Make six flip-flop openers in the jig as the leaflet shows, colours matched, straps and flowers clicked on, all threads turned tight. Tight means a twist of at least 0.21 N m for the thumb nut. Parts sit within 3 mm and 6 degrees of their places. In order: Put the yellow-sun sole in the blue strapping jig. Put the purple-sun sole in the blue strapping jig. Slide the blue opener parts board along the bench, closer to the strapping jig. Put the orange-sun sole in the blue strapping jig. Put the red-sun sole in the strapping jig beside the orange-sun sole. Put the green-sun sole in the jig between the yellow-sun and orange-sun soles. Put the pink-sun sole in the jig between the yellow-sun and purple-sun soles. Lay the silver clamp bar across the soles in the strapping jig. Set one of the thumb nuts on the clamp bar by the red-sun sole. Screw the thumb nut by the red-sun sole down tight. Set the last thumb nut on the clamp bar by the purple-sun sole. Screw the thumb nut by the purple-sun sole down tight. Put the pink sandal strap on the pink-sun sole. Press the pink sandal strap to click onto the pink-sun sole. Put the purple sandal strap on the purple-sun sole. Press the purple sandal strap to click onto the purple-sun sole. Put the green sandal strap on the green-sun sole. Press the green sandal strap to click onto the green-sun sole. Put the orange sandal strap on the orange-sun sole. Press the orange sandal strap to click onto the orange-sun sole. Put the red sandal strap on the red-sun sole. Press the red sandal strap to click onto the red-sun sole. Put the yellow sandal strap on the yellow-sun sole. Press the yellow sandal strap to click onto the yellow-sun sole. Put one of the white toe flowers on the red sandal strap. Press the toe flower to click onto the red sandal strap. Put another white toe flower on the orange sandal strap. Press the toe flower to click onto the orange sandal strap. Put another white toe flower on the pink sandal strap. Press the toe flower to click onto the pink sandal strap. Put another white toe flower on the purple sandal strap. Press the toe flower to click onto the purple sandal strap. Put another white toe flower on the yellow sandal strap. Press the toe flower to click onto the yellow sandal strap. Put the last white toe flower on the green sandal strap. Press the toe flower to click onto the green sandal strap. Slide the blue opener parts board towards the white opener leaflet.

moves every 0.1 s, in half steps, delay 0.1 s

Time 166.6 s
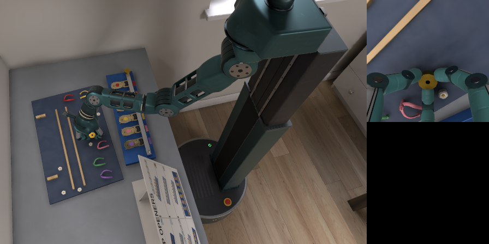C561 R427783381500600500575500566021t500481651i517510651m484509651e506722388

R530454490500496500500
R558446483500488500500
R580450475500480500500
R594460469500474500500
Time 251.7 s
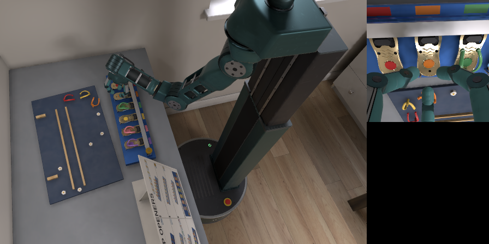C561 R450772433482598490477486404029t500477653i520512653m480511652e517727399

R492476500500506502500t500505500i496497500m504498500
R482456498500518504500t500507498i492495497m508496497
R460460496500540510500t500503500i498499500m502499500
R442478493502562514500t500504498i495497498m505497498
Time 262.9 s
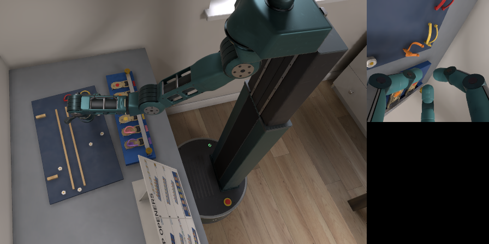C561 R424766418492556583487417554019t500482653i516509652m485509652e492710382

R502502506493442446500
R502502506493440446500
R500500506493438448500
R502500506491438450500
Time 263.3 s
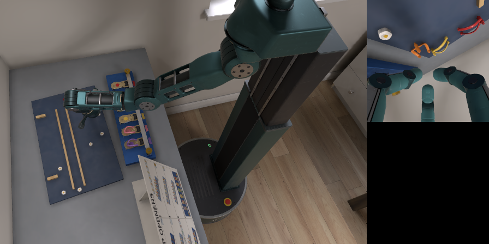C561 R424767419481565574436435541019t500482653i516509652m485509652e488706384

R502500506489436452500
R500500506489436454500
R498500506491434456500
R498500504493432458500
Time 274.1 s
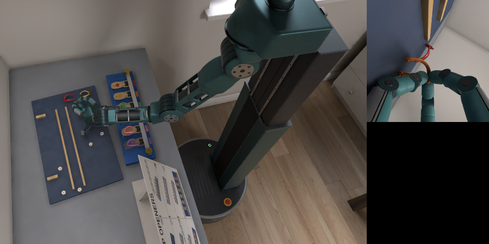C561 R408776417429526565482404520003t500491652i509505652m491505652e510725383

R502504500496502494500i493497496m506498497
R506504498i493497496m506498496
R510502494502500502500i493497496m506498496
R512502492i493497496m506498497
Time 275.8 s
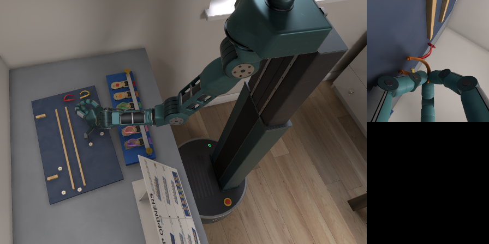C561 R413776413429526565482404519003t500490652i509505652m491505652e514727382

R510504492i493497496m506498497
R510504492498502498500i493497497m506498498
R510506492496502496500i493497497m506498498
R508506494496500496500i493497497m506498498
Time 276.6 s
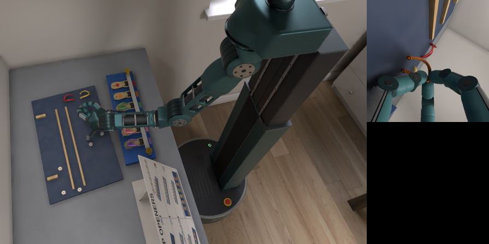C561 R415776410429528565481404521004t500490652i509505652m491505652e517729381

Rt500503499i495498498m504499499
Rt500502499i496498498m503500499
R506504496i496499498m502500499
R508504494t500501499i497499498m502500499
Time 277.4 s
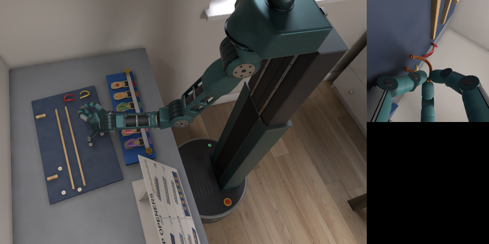C561 R417776409429528565481404521006t500489652i511506652m491505652e519729381

Ri497498499
hold
hold
R504502498
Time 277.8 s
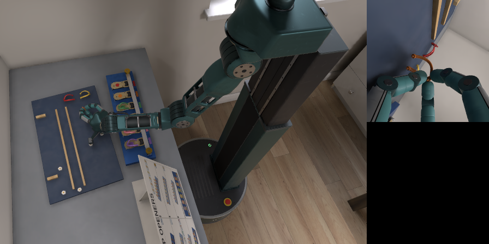C561 R418776408429528565481404521006t500489652i512507653m491505652e520730381

R506504496
R506504494
R506504494
R506504494
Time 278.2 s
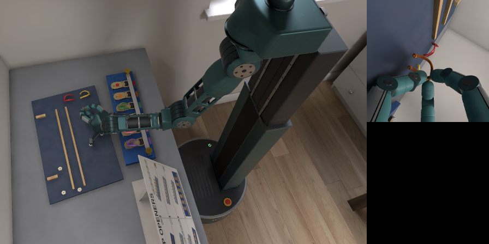C561 R419776407429528565481404521006t500489652i512507653m491505651e521730380

R506502496
hold
hold
hold
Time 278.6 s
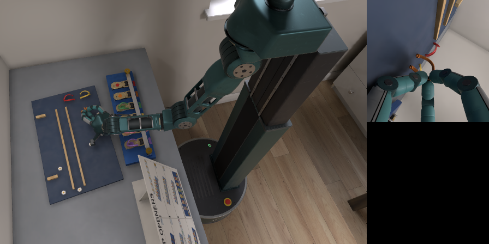C561 R420776406429529565480404521004t500490652i510506652m491505651e522731380

hold
R500498500498500496500i499499499
R500498500494500492500t500499500i500500499m499500500
R500500500490500490500t500497501i501501500m498501501
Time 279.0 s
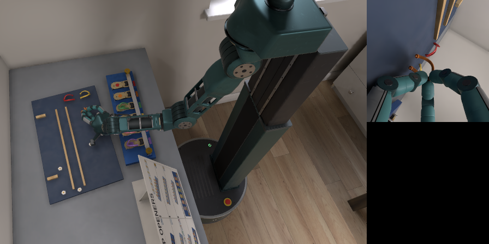C561 R420776406430530565479405522004t500490652i510506652m491505651e522731380

R500506500486500488500t500496501i502501501m497502501
R500510500484500484500i502501501
R500510498482500482500t500498500i502501500m498501500
R504506494486500484500
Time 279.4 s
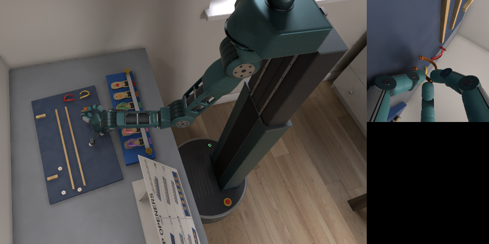C561 R420778406433542561471409530010t500487653i511507653m489507652e519730381

R510504492490500488500
R512502490492500492500
R514500488494500494500
R516498486496500496500
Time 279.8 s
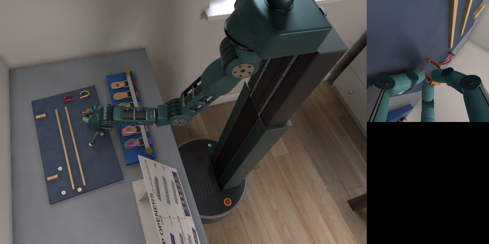C561 R422779405437553557463415537012t500486653i513507652m488507652e517729382

R518494484498500498500
R518492484498500498500
R516492484
R510494490
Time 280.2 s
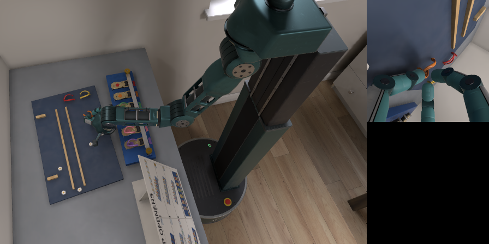C561 R426778401438555556461417539012t500486653i513507652m488507652e520730381

hold
hold
hold
R494488506490510498500t500494500i505503500m495503500
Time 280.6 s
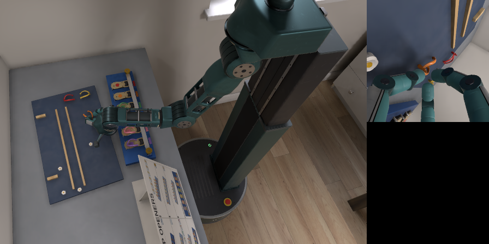C561 R427777400438556556461417539012t500486653i513507652m488507652e521731381

R488474510480520496500t500489500i510505500m490506500
R482472514466532494500t500484500i514508500m486508500
R480482516456540493500
R478488518450546493500t500493500
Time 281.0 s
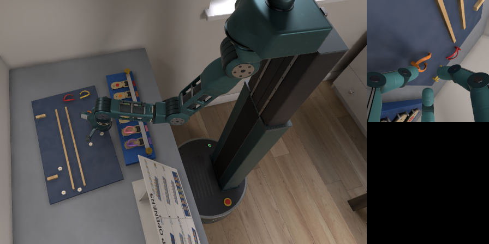C561 R425773402450567554467427560037t500473653i523513652m477513652e515728382

R480492518450548491500
R480492518450548491500
R482494518450546491500
R482494518450546493500
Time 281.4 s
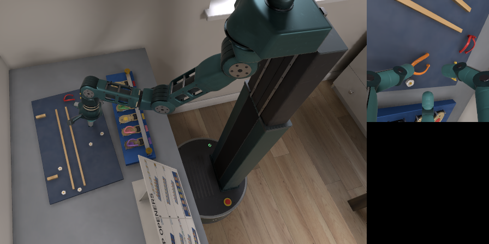C561 R421772405471587540490456589046t500468653i527516652m473516652e503719389

R482496518450544493500
R486500516458538495500
R488500514470528496500
R494500506484516498500
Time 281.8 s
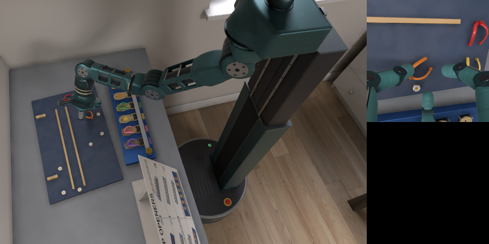C561 R418772408485597516517486598046t500468653i527516652m473516652e495711399

R498500502494506500500
hold
R500500500
R500502500
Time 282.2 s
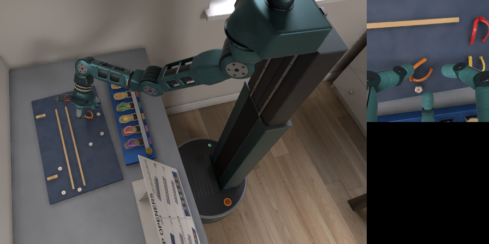C561 R418772408486598512522491597046t500468653i527516652m473516652e493709401

R498518502500498500500
R496534502
R496538502500498500500
R496534502
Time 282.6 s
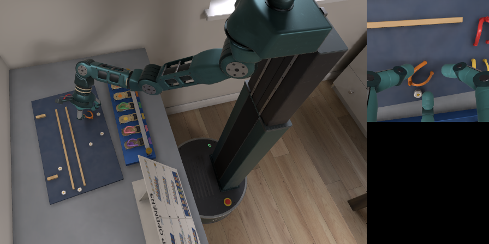C561 R417777409486598512521491597046t500468653i527516652m473516652e492707402

R498520502
hold
hold
hold
Rt500503500i498499500m502499500
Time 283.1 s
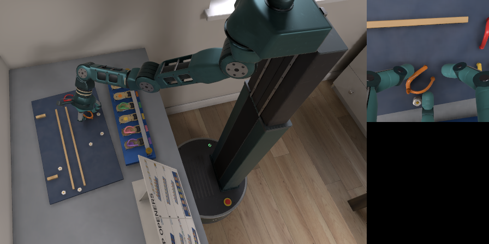C561 R417780409485598512520491597046t500468653i527516652m473516652e490705402

Rt500505500i496498500m504498500
Rt500505500
Ri496498500m504498500
Rt500500499i496498500m499500500
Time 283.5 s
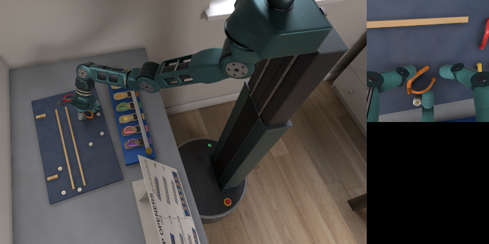C561 R417780409485598512520491597040t500472653i524514652m475515653e490705402

Rt500504499i497499499m504498499
Rt500505498i498499498m505497498
Rt500505499i498499499
hold
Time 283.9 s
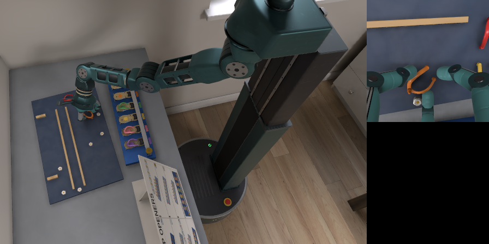C561 R417780409486598512520491597036t500473652i520512651m475514653e490705402

hold
R500472500
R500444500502498500500
R500428502508486500500
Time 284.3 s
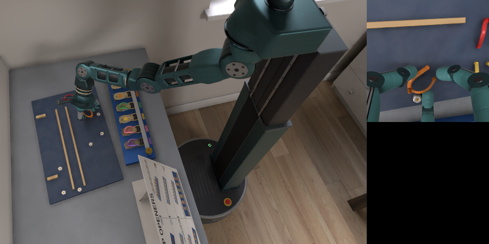C561 R416777409485598512520491598035t500473653i520511651m475514652e491706402

R502430506514470496500
R502456512522452494500
R502488516528436494500
R506508516528426490500
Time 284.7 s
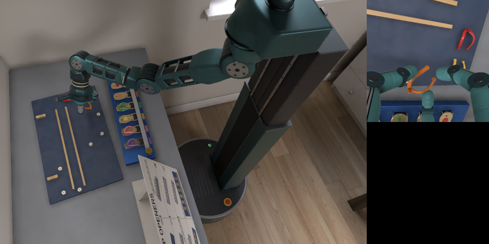C561 R417765411483596520494479598035t500473653i520511651m475514652e490705401

R504508516526424490500
R506506514524424488500
R508504516522422488500
R508502516518422486500
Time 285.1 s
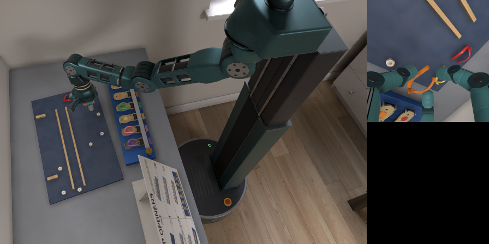C561 R418767415476593526443464574035t500473653i520511651m475514652e486701399

R510504516514422484500
R510502514512422482500
R512500514512422482500
R514498516510422480500
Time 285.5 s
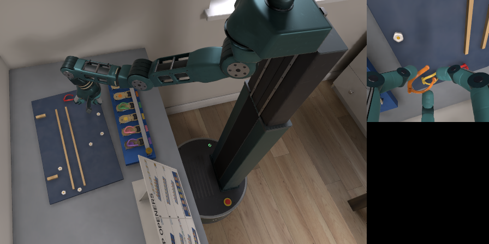C561 R420767418473594521409468527035t500473653i520511651m475514652e484697398

R516498516508422478500
R518494516504422478500
R520492514502422476500
R524492516502424474500
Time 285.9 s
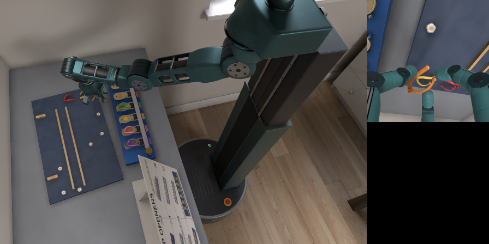C561 R423767421478597511406482471035t500473653i520511651m475514652e483697398

R526490514500424474500
R528490514498424474500
R530488514496424474500
R534490516494422476500
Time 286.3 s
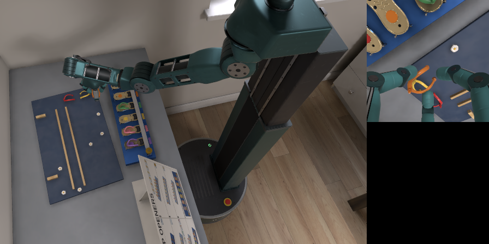C561 R429765424493600502434497425035t500473653i520511651m475514652e485700398

R536490516490422478500
R538492516490422480500
R538492516488422484500
R542496517488420488500
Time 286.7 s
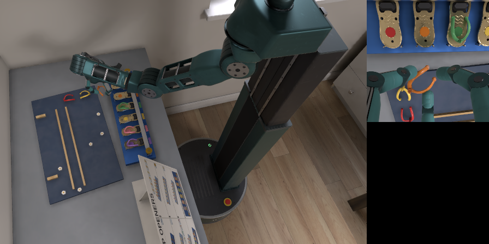C561 R437763428510599496484498401035t500473653i520511651m475514652e492708398

R544500517490420490500
R548504517492420494500
R550506517494420496500
R552514517498420498500
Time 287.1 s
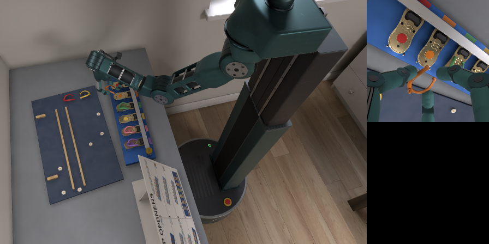C561 R446763431518598497540490409035t500473653i520511651m475514652e503718399

R550524515502426500500
R534540510502452500500m506498498
R514548504500480500500m506498498
R502534500m506498498
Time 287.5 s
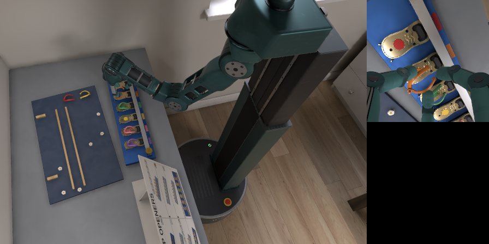C561 R455769434518598505575490434035t500473653i520511651m475514652e517727398

Rm506498499
Rm505498499
Rm506498498
Rm506498498
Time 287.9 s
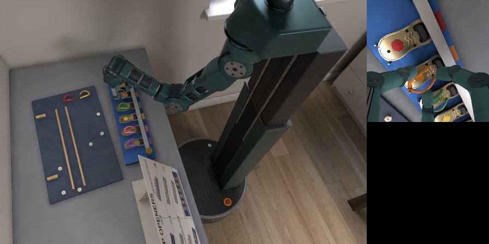C561 R455772434518598505575490435035t500473653i520511651m475514653e518728398

Rm506498498
R500504500m505499498
R500512500m505499498
R502516500502500500500m505499498
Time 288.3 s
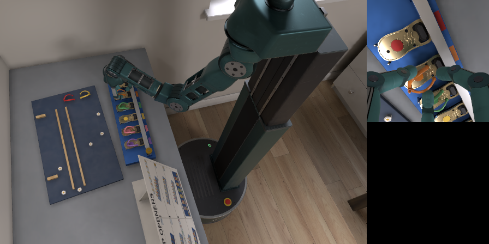C561 R455772434518598505575490435035t500473653i520511651m476514652e518728398

R502514500m506498499
R500510498t500502499m503499499
Rt500499500m501500500
R500502500i501501500m499500500
